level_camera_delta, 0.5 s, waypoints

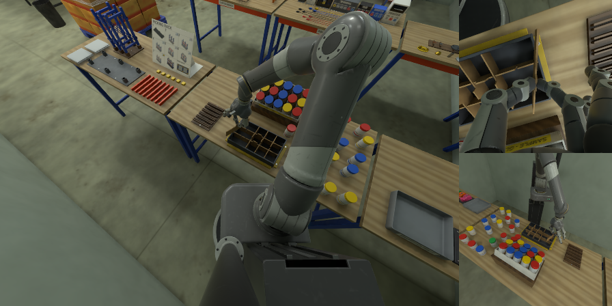R 53 726 564, -9 100 3, -60 -7 79, 0, tips 0 -11 175, 30 95 176, 0 10 177, -30 107 171. Base. Camera 858, 0 89 45, 100 0 0

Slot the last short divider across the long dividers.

R540506485500461503501t500517492i500501500m500473486r500501500 B500500500
